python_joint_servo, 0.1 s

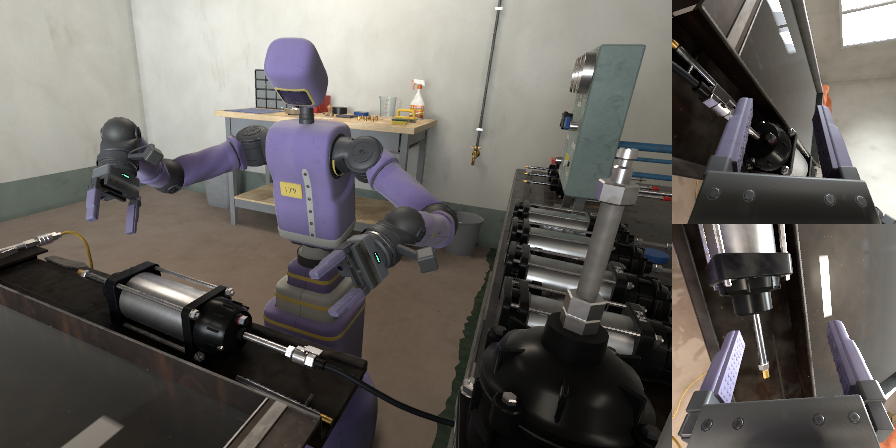R joints 79 32 -34 84 64 -86 117, 536 -128 158, 53 40 -74, 82 -3 57, 68. L joints 45 59 -17 91 75 -35 56, 542 296 141, 92 -29 -27, 12 -44 89, 49. Torso joints 203. Camera 967 496 408, -85 -39 -35, -43 90 4
right.servo_j([1.377, 0.563, -0.598, 1.466, 1.119, -1.502, 2.049])
right.gripper.move(0.068)
left.servo_j([0.781, 1.025, -0.305, 1.591, 1.308, -0.616, 0.979])
left.gripper.move(0.049)
torso.move(0.203)

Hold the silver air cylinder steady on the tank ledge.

right.servo_j([1.387, 0.562, -0.572, 1.494, 1.111, -1.531, 2.059])
left.servo_j([0.779, 1.035, -0.275, 1.620, 1.298, -0.631, 0.999])
torso.move(0.180)
